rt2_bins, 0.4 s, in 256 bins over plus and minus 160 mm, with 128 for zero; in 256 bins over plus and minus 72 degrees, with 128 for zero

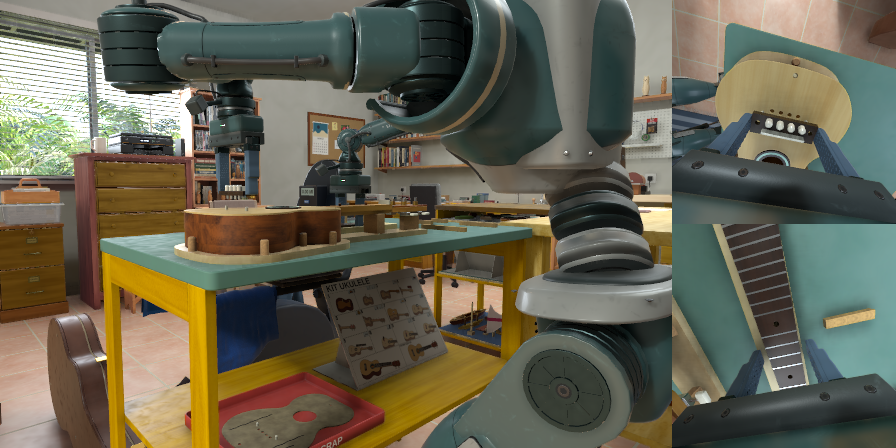R 579 -183 867, 0 1 -100, 100 -2 0, 59. L 438 241 957, 0 0 -100, 100 -1 0, 85. Base. Camera -274 669 962, 73 -68 -8, -68 -73 0

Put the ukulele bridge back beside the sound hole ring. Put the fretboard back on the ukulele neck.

0 128 128 128 128 128 128 163 128 128 128 128 128 128 71 128 128 128
